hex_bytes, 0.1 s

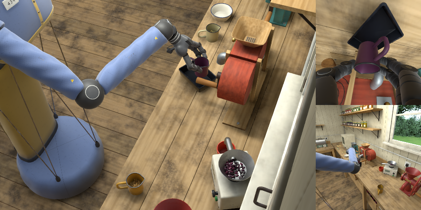R 126 1590 1431, 63 77 -13, 20 0 98, 59, tips 0 -44 176, 15 37 178, -15 38 178. Camera 2586, -4 80 60, 100 5 0

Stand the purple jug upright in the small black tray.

85780985E800800800B5D800800800800800800800800800
